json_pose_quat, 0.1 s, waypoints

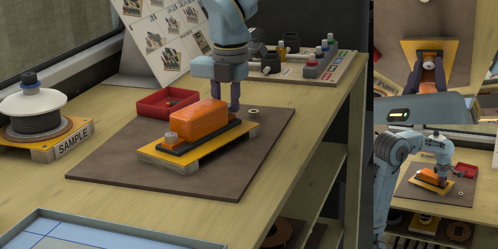R 499 -191 927, 1 0 -100, -100 5 -1, 27. Camera 96 807 1331, 42 -83 -38, -90 -43 -6
{"arm": {"position": [0.499, -0.191, 0.927], "rotation": [0.002, -0.689, 0.725, -0.002], "gripper": 0.027}}

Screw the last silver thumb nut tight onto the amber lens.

{"arm": {"position": [0.502, -0.194, 0.927], "rotation": [0.003, -0.761, 0.649, -0.002]}}
